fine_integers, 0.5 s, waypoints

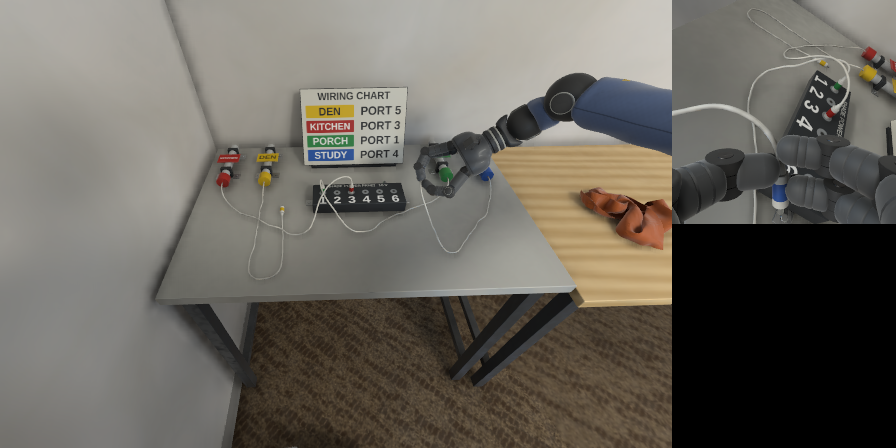R 764 -185 122, -10 80 -59, 84 39 37, 0, tips 0 -14 158, 15 4 160, -15 12 161. Camera 136 -3 619, 68 4 -73, 6 -100 -1
76445,-18453,12168,-11178,-21456,-10055,6,0,-1431,15848,1517,429,15978,-1517,1221,16081

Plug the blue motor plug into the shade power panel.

79037,-9992,11896,-14381,-15231,-12867,0,0,-875,15543,1517,19,15791,-1517,653,15750
